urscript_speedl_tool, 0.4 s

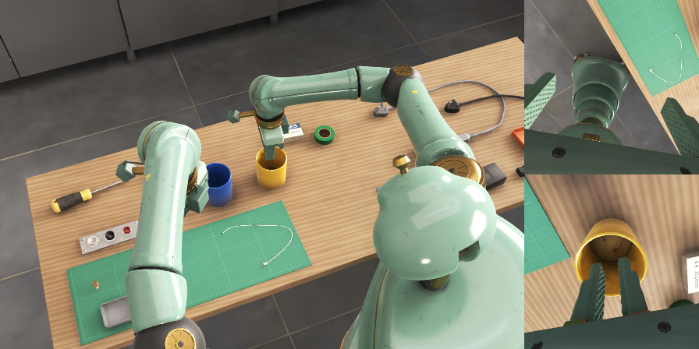R 1 1155 902, -1 100 -1, -21 1 98, 16. L -146 879 531, 0 100 0, 41 0 91, 110. Camera 1267, -1 81 58, 100 1 0

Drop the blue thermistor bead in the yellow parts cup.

speedl(in_tool([-0.001, -0.003, -0.195, 0.00, 0.00, 0.00]), a=5) # right
rq_move(219) # right
speedl(in_tool([0.000, 0.000, 0.000, 0.00, 0.00, 0.00]), a=5) # left
rq_move(0) # left
